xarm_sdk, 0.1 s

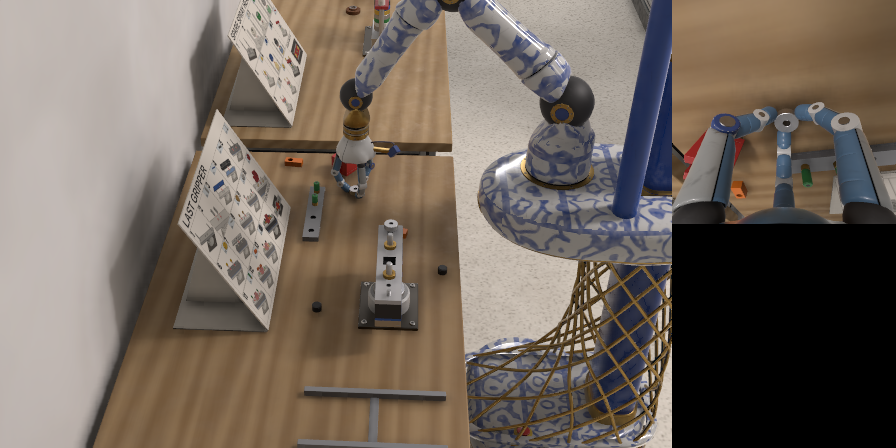R 510 -82 867, 1 0 -100, 63 77 0, 24, tips 0 -18 146, 20 11 146, -17 10 146. Base. Camera 408 1770 2142, 7 -80 -60, -100 -7 -2
arm.set_servo_cartesian([510.4, -82.2, 867.0, 179.9, 0.6, 140.6])
arm.set_gripper_position(145)
arm.move_thumb(0.0, -17.5, 146.3)
arm.move_index(19.9, 11.4, 146.2)
arm.move_middle(-17.1, 10.1, 146.2)
base.move(0.0, 0.0, 0.0)

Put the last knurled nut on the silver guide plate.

arm.set_servo_cartesian([510.5, -82.2, 867.8, 179.9, 0.6, 140.6])
arm.set_gripper_position(45)
arm.move_thumb(0.0, -4.7, 140.8)
arm.move_index(3.8, 2.4, 138.2)
arm.move_middle(-2.6, 1.6, 138.2)
base.move(0.1, 0.0, 0.0)
